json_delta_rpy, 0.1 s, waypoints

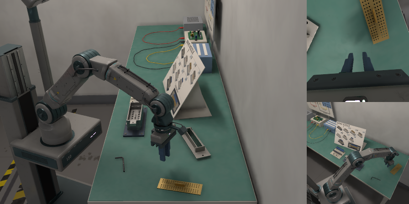R 668 -69 69, 3 -2 -100, -11 -99 1, 24. Base. Camera 1124 -1031 909, -40 78 -49, 90 43 -5

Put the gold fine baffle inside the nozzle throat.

{"arm": {"position": {"x": 70.1, "y": -67.3, "z": -10.6}, "rotation": {"roll": -0.5, "pitch": -0.5, "yaw": 15.7}}, "base": {"forward": -0.1, "left": 0.0, "turn_left": 0.0}}
